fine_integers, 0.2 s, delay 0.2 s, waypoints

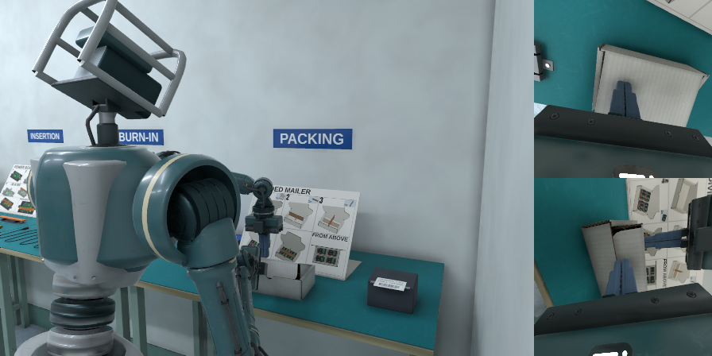R 458 -9 78, 82 39 -41, 37 18 91, 1. L 547 37 95, 1 -2 -100, 28 -96 2, 0. Base. Camera -351 -694 493, 77 62 -14, 63 -78 -1
45796,-947,7838,11984,18962,12198,72,54716,3733,9469,30872,4338,83,0,0,0,0

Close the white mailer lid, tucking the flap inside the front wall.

45790,-966,7827,11968,18980,12212,536,54369,3605,8654,30855,4307,33,500,-14,-44,7
